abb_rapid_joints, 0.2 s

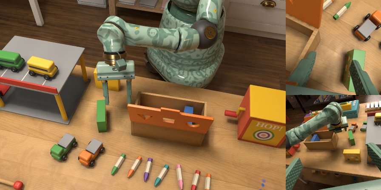R joints 131 38 -105 134 42 -29 -98, 498 50 371, 33 86 -39, 92 -39 -9, 110. L joints 62 35 -30 86 60 -126 -58, 661 414 120, 22 45 -87, 89 -46 -2, 58. Torso joints 88. Camera 882 902 780, -35 -54 -77, -85 52 2
T_ROB_R: MoveAbsJ [130.9,38.2,-105.4,134.0,42.2,-29.2,-97.6], vmax, fine, tool0;
T_ROB_R: g_MoveTo 110.0;
T_ROB_L: MoveAbsJ [61.5,35.1,-30.2,85.6,60.4,-125.7,-58.2], vmax, fine, tool0;
T_ROB_L: g_MoveTo 57.9;
Set_torso [87.7];

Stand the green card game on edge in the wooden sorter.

T_ROB_R: MoveAbsJ [130.9,38.2,-105.3,134.0,42.1,-29.1,-97.7], vmax, fine, tool0;
T_ROB_L: MoveAbsJ [67.6,28.1,-34.1,75.4,54.9,-123.1,-57.0], vmax, fine, tool0;
